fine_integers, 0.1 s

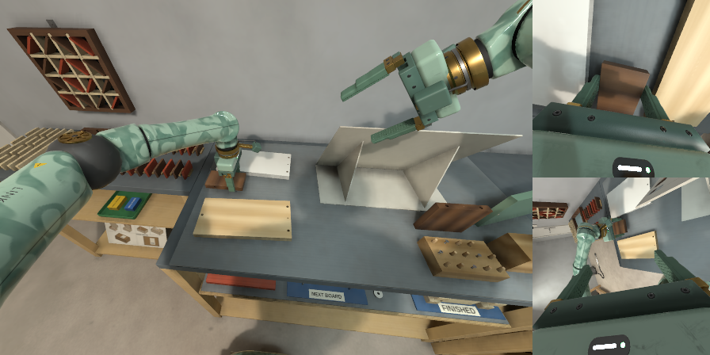R 516 -152 346, 22 69 -69, -1 -71 -71, 110. L 613 153 46, 1 -2 -100, -100 5 -2, 70. Base. Head 5 46. Camera 167 6 526, 70 6 -72, 8 -100 0
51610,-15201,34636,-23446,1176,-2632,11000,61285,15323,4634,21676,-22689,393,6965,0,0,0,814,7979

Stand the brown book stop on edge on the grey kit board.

51186,-11755,31392,-23557,813,-1761,7000,59844,13975,6966,19777,-23821,1300,5946,-1,16,0,809,7978
